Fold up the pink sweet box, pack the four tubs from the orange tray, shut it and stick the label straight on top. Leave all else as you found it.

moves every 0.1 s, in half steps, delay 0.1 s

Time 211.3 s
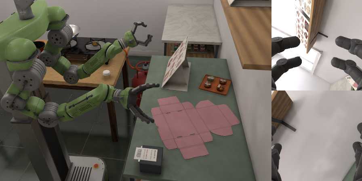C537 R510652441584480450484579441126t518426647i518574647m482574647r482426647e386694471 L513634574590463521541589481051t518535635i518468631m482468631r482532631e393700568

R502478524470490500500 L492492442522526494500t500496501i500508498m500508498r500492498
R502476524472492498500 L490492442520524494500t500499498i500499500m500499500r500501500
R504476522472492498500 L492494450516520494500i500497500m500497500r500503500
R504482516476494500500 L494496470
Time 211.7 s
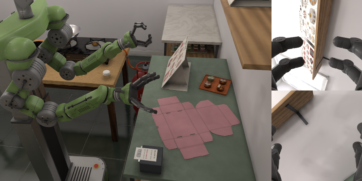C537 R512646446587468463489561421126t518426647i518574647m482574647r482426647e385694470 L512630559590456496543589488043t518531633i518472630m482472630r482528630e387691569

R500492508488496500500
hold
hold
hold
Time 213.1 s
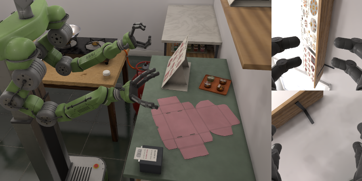C537 R512643449588464469492552415126t518426647i518574647m482574647r482426647e385693470 L511629555589455490544589490048t518532631i518468630m482468630r482532630e384685569

L492490496502502492500
L488486494502504488500
L484482488504506484500e502502500
L480480478506510480500e506508500
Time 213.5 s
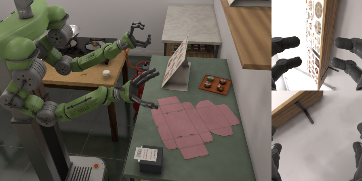C537 R512643449588464469492552415126t518426647i518574647m482574647r482426647e385693470 L510627554585449488550586490048t518532631i518468630m482468630r482532630e384684569

L474482468510514478500e506510500
L470486454514518478500
L468496440518526480500
L467512426524532484500
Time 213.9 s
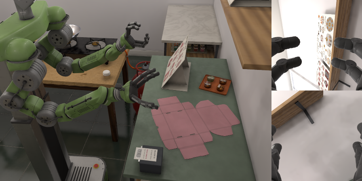C537 R512643449588464469491552415126t518426647i518574647m482574647r482426647e385693470 L504623545574438474562578491048t518532631i518468630m482468630r482532630e385686569

L467534412532538490500
L469560404538542498500
L473590402544544510500
L477620406550544522500
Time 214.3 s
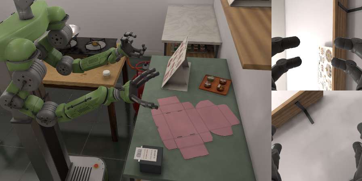C537 R512643449588464469491552415126t518426647i518574647m482574647r482426647e385693470 L497633525560446441563578492048t518532631i518468630m482468630r482532630e385685569

L481648420556542536500
L484676442562534548500
L486694470566524558500
L482696498570516558500
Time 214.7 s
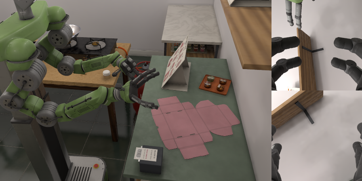C537 R512643449588464469491552415126t518426647i518574647m482574647r482426647e385693470 L494669508548493413537592513048t518532631i518468630m482468630r482532630e387685569

L474684526576510551500
L466666550578508545500
L460638566578512535500
L455608578574516525500
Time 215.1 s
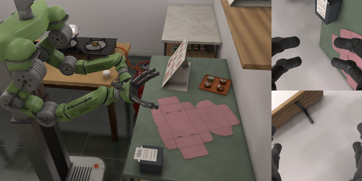C537 R512643449588464469492552415126t518426647i518574647m482574647r482426647e385693470 L487710516533555423507580560048t518532631i518468630m482468630r482532630e390685569

L455582588570516520500
L459564594566514520500
L465546594560512518500
L469530590554510516500
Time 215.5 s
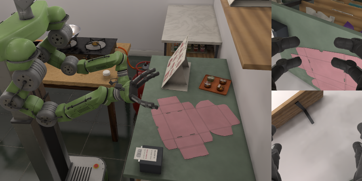C537 R512643449588464469492552415126t518426647i518574647m482574647r482426647e385693470 L478728536515589457506542590048t518532631i518468630m482468630r482532630e392684569

R498498500 L471518584548508516500
L477508574542508512500
L482500560534506510500
L486498546526504508500
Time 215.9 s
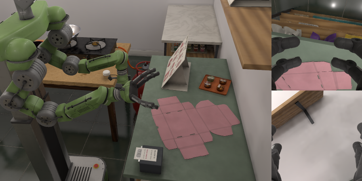C537 R512643449588464469492552415126t518426647i518574647m482574647r482426647e385693470 L473733555504599489508511599048t518532631i518468630m482468630r482532630e394684568

L490496530518504506500
L494496514510502502500
hold
hold
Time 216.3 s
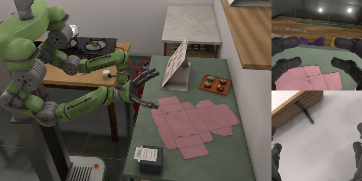C537 R512643449588464469492552415126t518426647i518574647m482574647r482426647e385693470 L471732562500600500509500600048t518532631i518468630m482468630r482532630e395684568

hold
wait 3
L500500500
hold
hold
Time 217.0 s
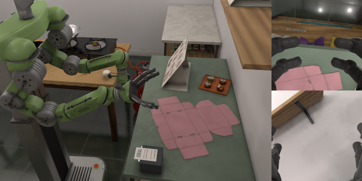C537 R512643449588464469492552415126t518426647i518574647m482574647r482426647e385693470 L471732561500600500509500600048t518532631i518468630m482468630r482532630e395684568

hold
R496498502498500500500
R496494506494498500500
R496486514488498498500
R496480522480496498500
R496474532470494496500
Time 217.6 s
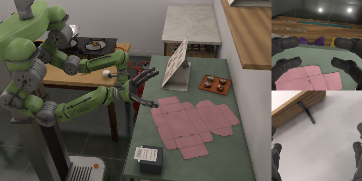C537 R512642450588463472492548413126t518426647i518574647m482574647r482426647e385693470 L471732561500600500509500600048t518532631i518468630m482468630r482532630e395684568

R496472544462492496500
R494472556454490496500
R492476568448488496500
R489484578440488496500
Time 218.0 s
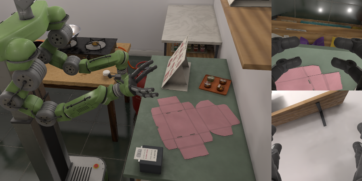C537 R511636460588455488498522402126t518426647i518574647m482574647r482426647e384692470 L471732561500600500509500600048t518532631i518468630m482468630r482532630e395684568

R489496586432486498500e498500500
R487512592426484499500
R487534594422482503500
R485556590416482505500
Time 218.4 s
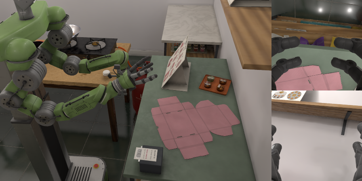C537 R510635479587455519507473404126t518426647i518574647m482574647r482426647e383692470 L471732561500600500509500600048t518532631i518468630m482468630r482532630e395684568

R483578582412482509500
R480600568410480513500
R476620550410480519500e500498500
R472634530410478521500e500498500
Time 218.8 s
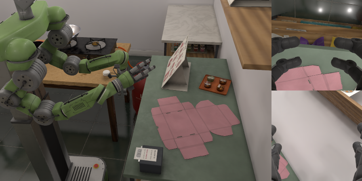C537 R506653498585484551521422441126t518426647i518574647m482574647r482426647e382691470 L471732561500600500509500600048t518532631i518468630m482468630r482532630e396684568

R468642514412474521500e506496500
R460644500414468523500e510496498
R452644486418464523500e516500498
R444634470424460523500e516498498
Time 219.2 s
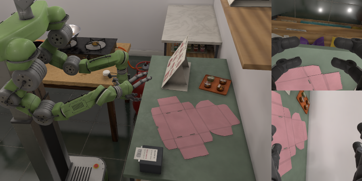C537 R499685502573534560539408505126t518426647i518574647m482574647r482426647e382691470 L471732561500600500509500600048t518532631i518468630m482468630r482532630e395684568

R438620456428460526500e516496498
R436606444432460526500e516496498
R434592438438460528500e518498498
R434576432444460528500
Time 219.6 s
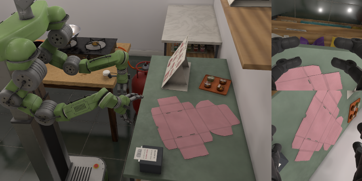C537 R486713493547575547542434563126t518426647i518574647m482574647r482426647e384691470 L471732561500600500509500600048t518532631i518468630m482468630r482532630e395684568

R436560430450462528500
R442546430454464526500
R448534434460468524500e512498498
R454522442466474522500e510500500
